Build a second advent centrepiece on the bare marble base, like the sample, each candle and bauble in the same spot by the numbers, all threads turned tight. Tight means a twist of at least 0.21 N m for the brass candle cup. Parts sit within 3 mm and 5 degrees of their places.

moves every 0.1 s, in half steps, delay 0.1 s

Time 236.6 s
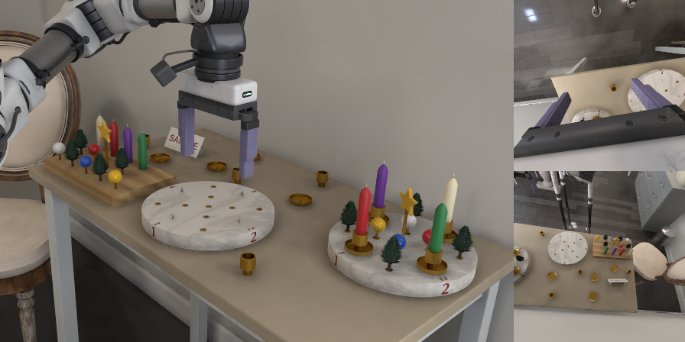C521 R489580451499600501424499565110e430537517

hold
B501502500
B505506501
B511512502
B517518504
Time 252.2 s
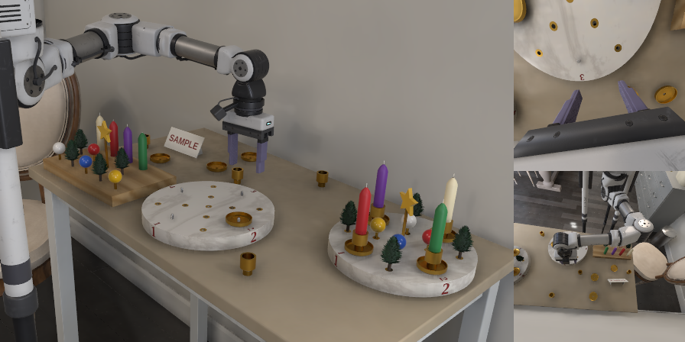C521 R499625569500600500419500559067e419560610

R504502612
R504502615
R504502615
R505504613
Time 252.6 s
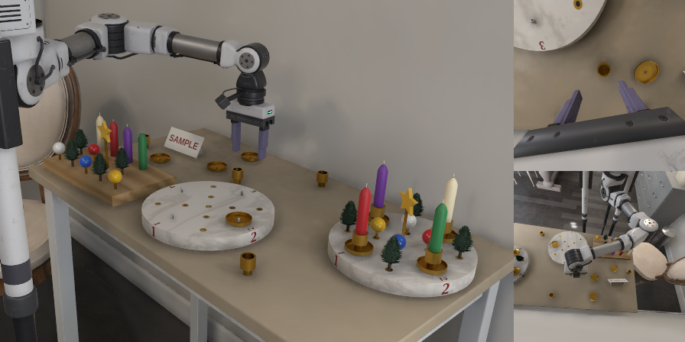C521 R500626592500600500419500559067e412561613

R504504615
R502504613
R503508609
R504516599503500500500
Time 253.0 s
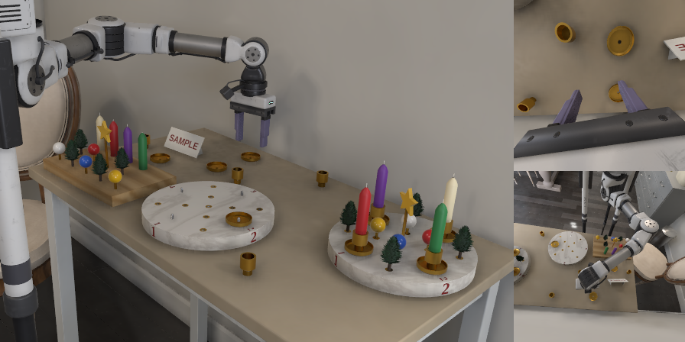C521 R500627612500600499419500559067e410563613

R502532567
R501542530
R502532504501500498500
hold
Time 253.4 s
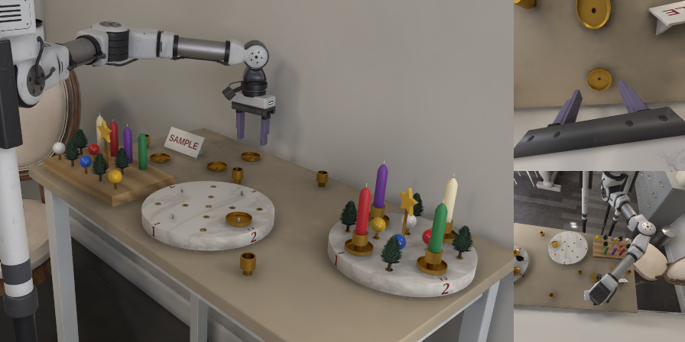C521 R501632630499600499419500559067e413567613

hold
hold
R500500500
hold
R498510499
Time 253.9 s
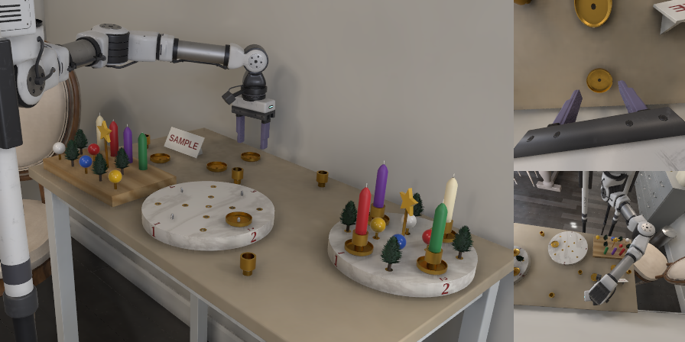C521 R501634630500600500419500559067e412567613

R497530497
R495544496
R497544497
R498532499
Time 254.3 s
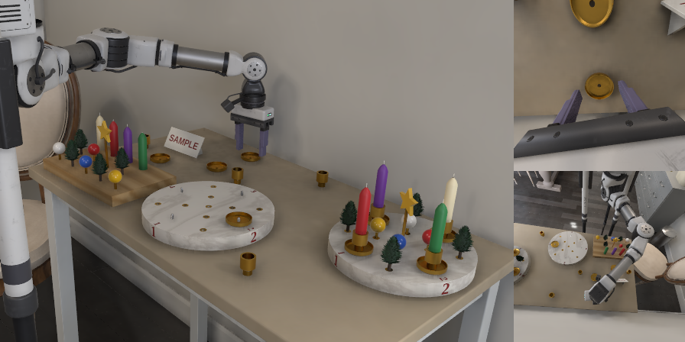C521 R500640629500600500419500559067e412570613

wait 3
R500500500500500500460
R500500500500500500460
R500500500500500500460
hold
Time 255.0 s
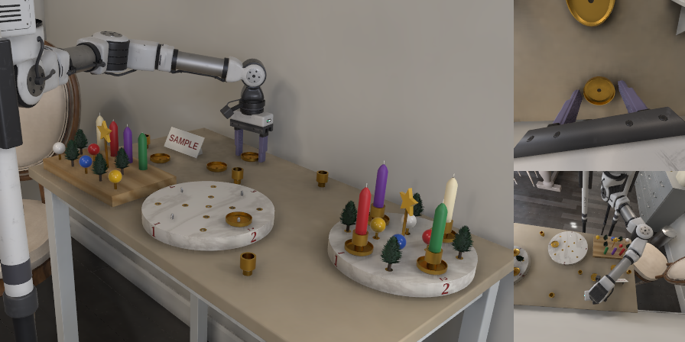C521 R500643629500600500419500559067e412572613

hold
R500500500500500500460
R500500500500500500490
R500500500500500500490
R500500500500500500490
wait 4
R501478496
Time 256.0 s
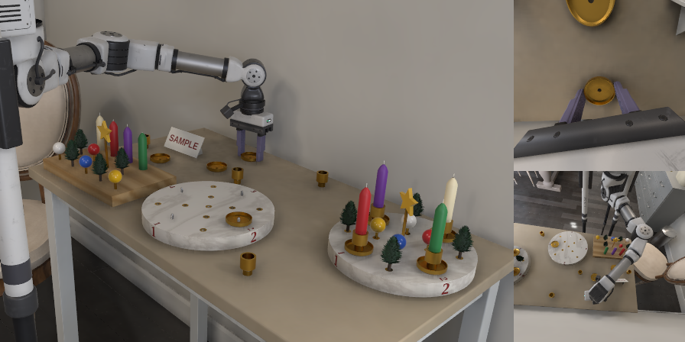C521 R500643629500600500419500559052e412572613

R500456487
R499444460
R498450431
R498464405e493484502
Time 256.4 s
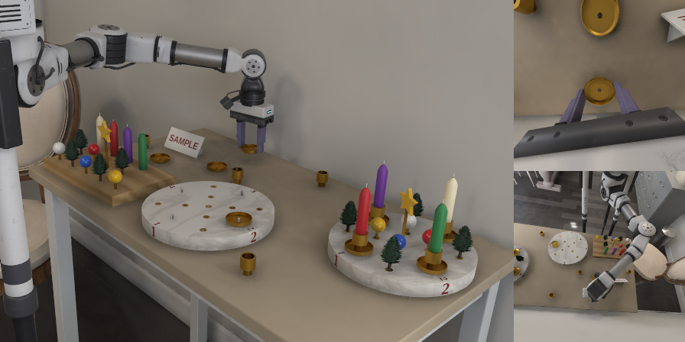C521 R500635624500600500419500559052e411568614

R497478394
R496486388
R496486388
R496486388497500500500
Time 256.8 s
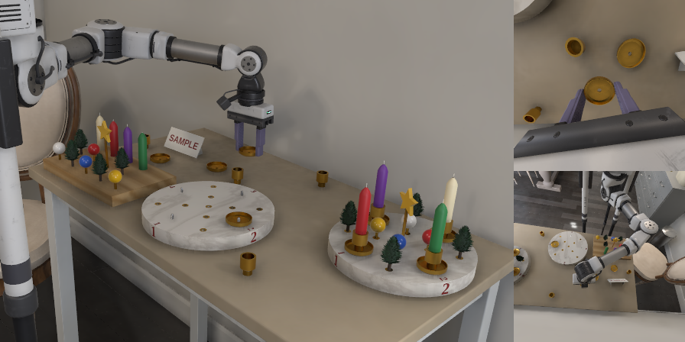C521 R499630602500600501419500559052e410565614

R496486388
R496486388
R496486388499500502500
R496486388
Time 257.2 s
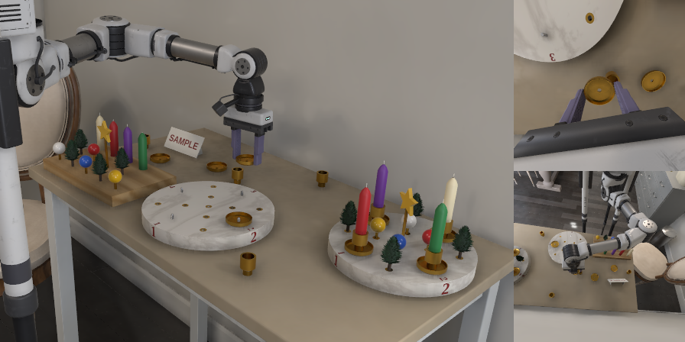C521 R499627579500600500419500559052e413562612

R497486391
R497492394
R496502404
R497522435
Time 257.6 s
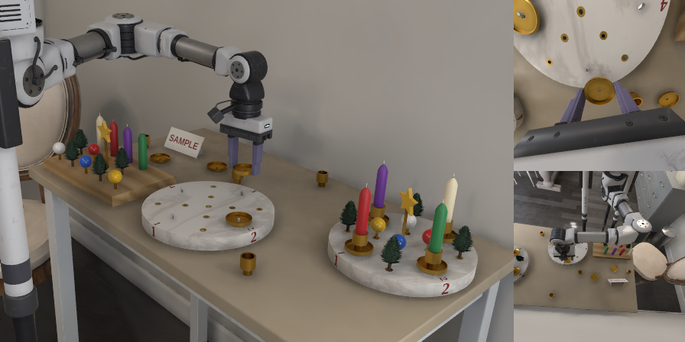C521 R498625557500600500419500559052e422560609

R499536470
R501530493
hold
hold
